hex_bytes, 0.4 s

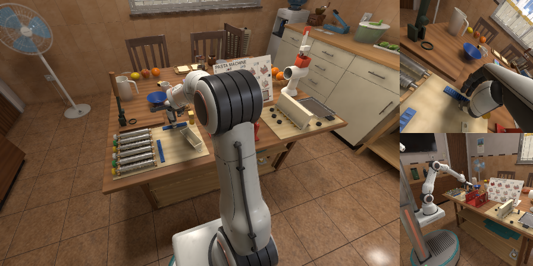R -150 633 694, 0 100 1, -31 -1 95, 22, tips 22 45 177, 34 88 178, 9 88 178, -14 57 94, -30 56 85. Base. Head -18 46. Camera 675, 0 72 70, 100 0 0

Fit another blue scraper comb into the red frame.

8037F889E800800800D66800800800800800800800800800800800800800800800800800800800800
